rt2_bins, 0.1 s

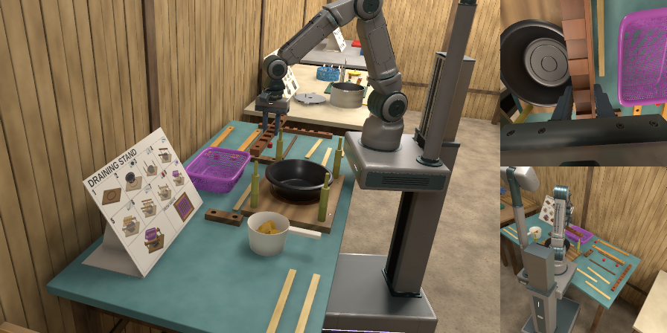R 487 123 241, 0 0 -100, 96 -29 0, 30. Base. Camera 552 1534 771, 0 -90 -43, -100 -2 4

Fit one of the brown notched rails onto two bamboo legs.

0 128 128 125 128 128 128 255 128 128 128
